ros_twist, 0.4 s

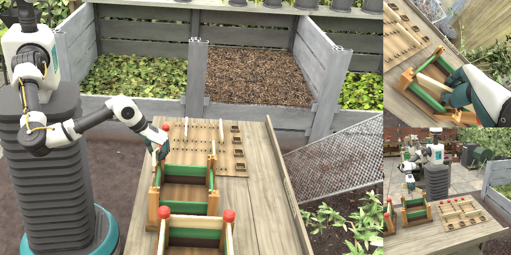R 473 -478 258, 0 -2 -100, 100 -2 0, 8, tips 15 35 124, 21 58 126, 4 57 126, -12 55 122, -27 54 109. Base. Camera 394 -1537 1045, 16 83 -53, 99 -15 5

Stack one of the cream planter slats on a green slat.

twist: {linear: {x: 0.001, y: 0.001, z: -0.022}, angular: {x: -0.01, y: 0.00, z: 0.00}}
gripper: {position: 0.000}
thumb: {thumb_x: 0.000, thumb_y: 0.000, thumb_z: 0.000}
index: {index_x: 0.000, index_y: 0.000, index_z: 0.000}
middle: {middle_x: 0.000, middle_y: 0.000, middle_z: 0.000}
ring: {ring_x: 0.000, ring_y: 0.000, ring_z: 0.000}
little: {little_x: 0.000, little_y: 0.000, little_z: 0.000}
cmd_vel: {linear: {x: 0.000, y: 0.000}, angular: {z: 0.000}}
